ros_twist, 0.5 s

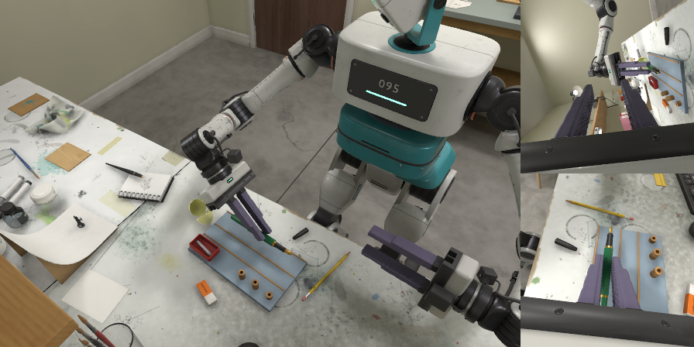R 502 -93 62, 1 71 -70, 100 1 2, 14. L 450 146 182, 0 -100 0, 14 0 -99, 45. Base. Camera 874 245 790, -51 -46 -72, -64 77 -4

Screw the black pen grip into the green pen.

right_twist: {linear: {x: 0.006, y: -0.006, z: -0.048}, angular: {x: -0.01, y: 0.04, z: 0.00}}
right_gripper: {position: 0.029}
left_twist: {linear: {x: 0.000, y: 0.000, z: 0.000}, angular: {x: 0.00, y: 0.00, z: 0.00}}
left_gripper: {position: 0.045}
cmd_vel: {linear: {x: 0.000, y: 0.000}, angular: {z: 0.000}}
